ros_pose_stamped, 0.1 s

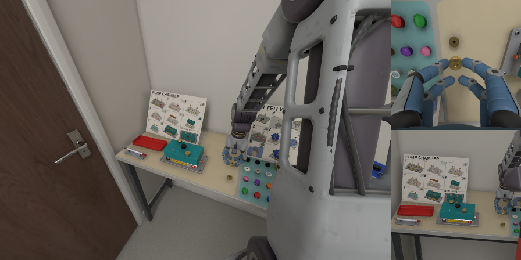R 668 -149 76, 0 0 -100, 64 77 0, 21, tips 18 -18 147, 18 18 147, -18 12 145, -18 -10 144. Base. Head -18 33. Camera 296 162 541, 80 -26 -54, -31 -95 0
pose: {position: {x: 0.6683, y: -0.1487, z: 0.0759}, orientation: {x: -0.338, y: -0.941, z: -0.002, w: 0.000}}
gripper: {position: 0.0207}
thumb: {thumb_x: 0.0181, thumb_y: -0.0185, thumb_z: 0.1470}
index: {index_x: 0.0184, index_y: 0.0182, index_z: 0.1474}
middle: {middle_x: -0.0184, middle_y: 0.0119, middle_z: 0.1446}
ring: {ring_x: -0.0184, ring_y: -0.0099, ring_z: 0.1442}
base: {forward: 0.0000, left: 0.0000, turn_left: 0.000}
head: {pan: -0.319, tilt: 0.574}

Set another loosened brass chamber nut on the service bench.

pose: {position: {x: 0.6673, y: -0.1508, z: 0.0417}, orientation: {x: -0.341, y: -0.940, z: 0.000, w: -0.001}}
gripper: {position: 0.0057}
thumb: {thumb_x: 0.0181, thumb_y: -0.0125, thumb_z: 0.1449}
index: {index_x: 0.0174, index_y: 0.0093, index_z: 0.1444}
middle: {middle_x: -0.0184, middle_y: 0.0114, middle_z: 0.1446}
ring: {ring_x: -0.0184, ring_y: -0.0094, ring_z: 0.1442}
head: {pan: -0.316, tilt: 0.574}
